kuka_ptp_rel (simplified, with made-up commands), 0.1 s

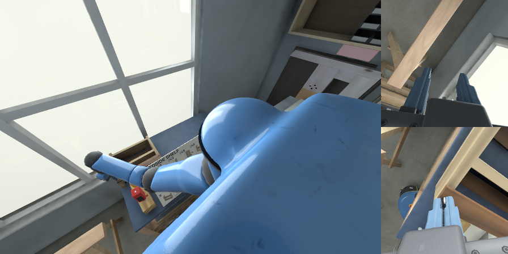R joints -17 36 59 -1 -95 -6, 617 -53 994, 0 -1 -100, 40 -92 1, 6. L joints 27 52 63 -1 -99 71, 678 523 1187, 24 13 -96, 96 12 25, 42. Torso joints 835. Base. Head -55 47. Camera 76 -65 1761, 39 -56 -73, -82 -57 0

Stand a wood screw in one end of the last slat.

R: GRIP(18.2)
